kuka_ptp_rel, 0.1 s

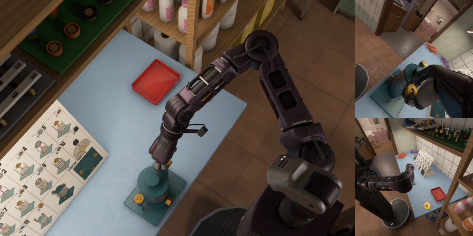R joints 104 38 -111 116 112 -40 -29, 395 -3 172, 0 -1 -100, -8 100 -1, 21, tips 14 21 104, 20 55 106, 5 55 106, -8 34 51, -18 34 46. Torso joints 680. Base. Camera 160 277 1305, 24 -33 -91, -81 -59 1

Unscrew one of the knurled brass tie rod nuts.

PTP_REL {A1 -2.48, A2 -2.06, A3 3.10, A4 -4.22, A5 3.80, A6 -7.58, A7 -11.31}
GRIP(6.4)
SET_thumb({thumb_x -0.3, thumb_y 1.0, thumb_z 0.4})
SET_ring({ring_x 0.1, ring_y 0.0, ring_z -1.4})
